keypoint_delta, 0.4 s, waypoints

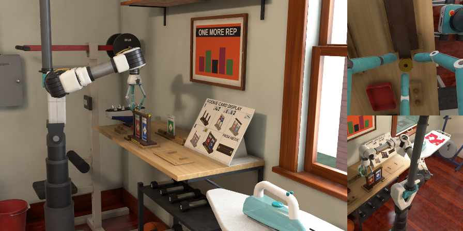R -227 401 2333, 0 100 0, -98 0 18, 34, tips 0 -23 200, 20 12 200, -21 12 199. Base. Camera 590, 0 19 98, 100 -1 0

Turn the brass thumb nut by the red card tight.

R501500500479500547518500453t500500500i500500500m500501501 B500500500
